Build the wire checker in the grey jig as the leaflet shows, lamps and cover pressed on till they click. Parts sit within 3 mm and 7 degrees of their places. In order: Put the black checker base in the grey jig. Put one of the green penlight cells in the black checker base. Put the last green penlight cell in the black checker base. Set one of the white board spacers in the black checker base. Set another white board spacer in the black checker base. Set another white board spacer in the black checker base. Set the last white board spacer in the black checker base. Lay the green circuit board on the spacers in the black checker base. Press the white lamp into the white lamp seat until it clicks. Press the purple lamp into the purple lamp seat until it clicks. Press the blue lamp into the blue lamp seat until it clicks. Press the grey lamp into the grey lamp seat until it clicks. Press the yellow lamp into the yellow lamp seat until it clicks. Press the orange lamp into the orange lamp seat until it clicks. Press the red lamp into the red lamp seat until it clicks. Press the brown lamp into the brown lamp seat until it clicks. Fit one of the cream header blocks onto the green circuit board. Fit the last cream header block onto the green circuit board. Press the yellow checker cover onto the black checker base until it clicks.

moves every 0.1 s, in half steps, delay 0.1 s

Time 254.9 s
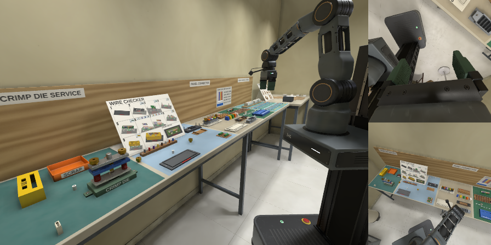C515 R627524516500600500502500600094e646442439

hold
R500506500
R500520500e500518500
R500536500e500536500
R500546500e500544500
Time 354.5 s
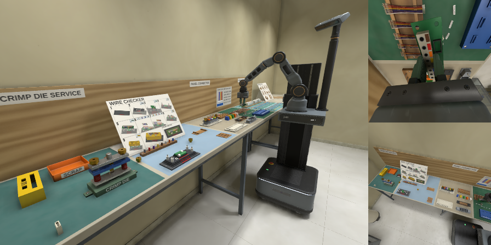C515 R642567653500600500585500448018e700466617

R504496490
R500500500498500500500
hold
R500500500
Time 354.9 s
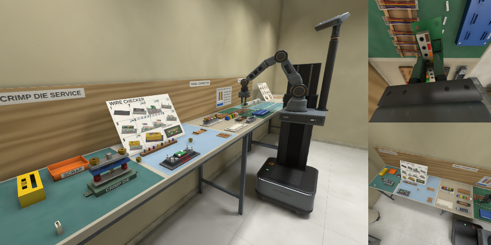C515 R642566651500600499585499448018e700465616

hold
B504500501
B510500504
B518500507
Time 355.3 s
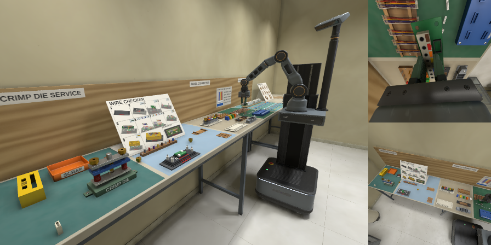C515 R641567650500600499585499448018e699465615

B526500509
B533500511
B539501514
B544501517
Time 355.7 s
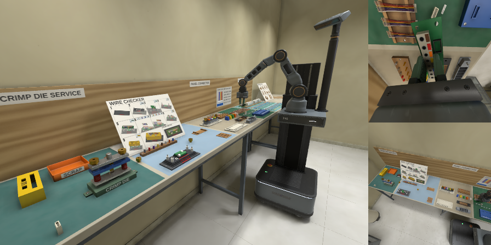C515 R630567635500600499587499451018e690465603

B550501517
B555501517
B560501520
B563501521
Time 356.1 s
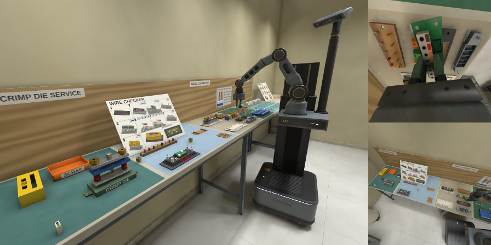C515 R614567610500600499590499456018e675465581

B566501523
B568502524
B570502525
B571502523
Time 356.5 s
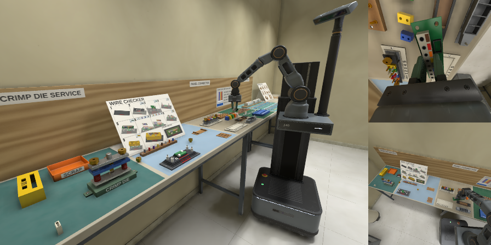C515 R595567577501600499593499463018e658465552

B570501522
B569501522
B567502523
B564502524
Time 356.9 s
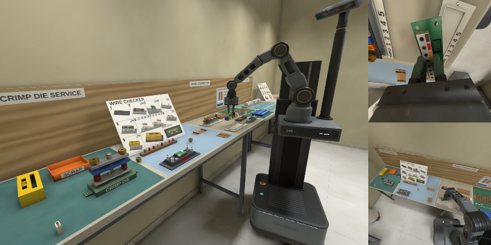C515 R578567542501600499595499470018e643465522

B561501520
B557501517
B552501518
B547501517
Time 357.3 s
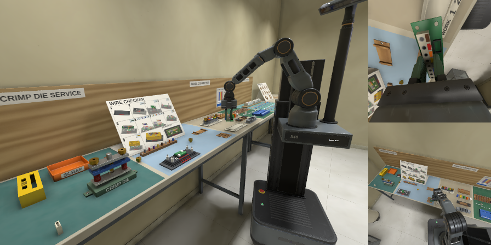C515 R568567515501600499597499475018e635465502

B541501513
B534501511
B527501509
B521500506
